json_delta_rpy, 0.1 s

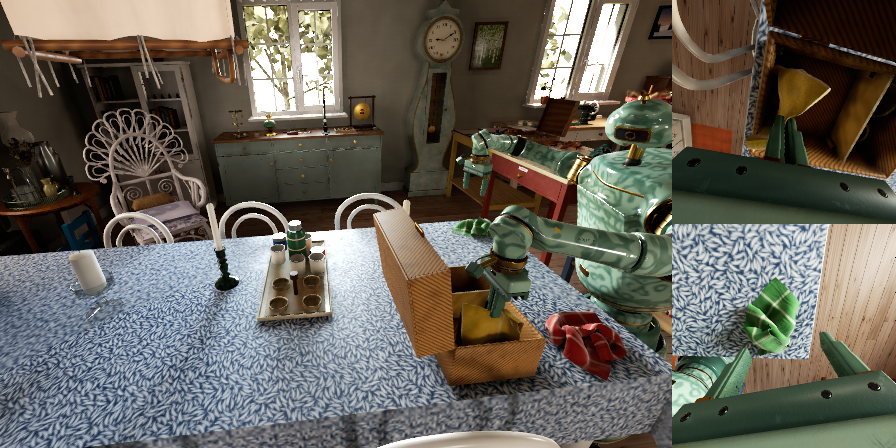R 499 -307 192, 1 -1 -100, 52 -86 1, 90. L 613 467 180, 1 0 -100, 28 -96 1, 2. Base. Camera 857 1073 683, 16 -88 -44, -99 -17 -3

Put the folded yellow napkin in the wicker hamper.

{"left": {"position": {"x": 0.3, "y": -0.7, "z": -5.2}, "grip": 0.00}}
